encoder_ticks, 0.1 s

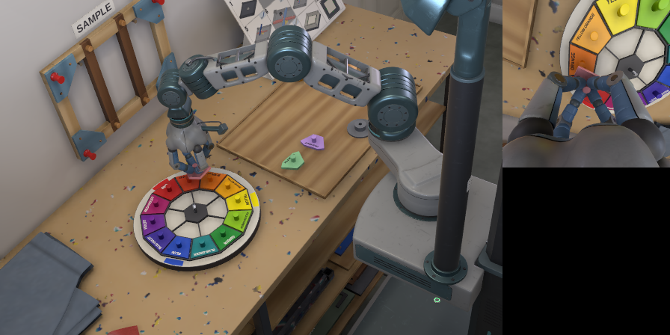R joints 31 -63 49 65 0 67 -39, 626 172 93, 0 0 -100, 33 94 0, 9, tips 0 -14 156, 15 0 156, 0 14 156, -14 0 156. Torso joints 577. Base. Camera -376 1017 1388, 48 -50 -72, -80 -58 -13
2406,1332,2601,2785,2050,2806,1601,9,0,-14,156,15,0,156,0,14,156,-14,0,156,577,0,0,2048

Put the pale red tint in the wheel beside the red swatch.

2353,1353,2625,2743,2049,2823,1378,0,0,-9,153,6,0,151,0,6,152,-5,0,151,577,0,0,2048
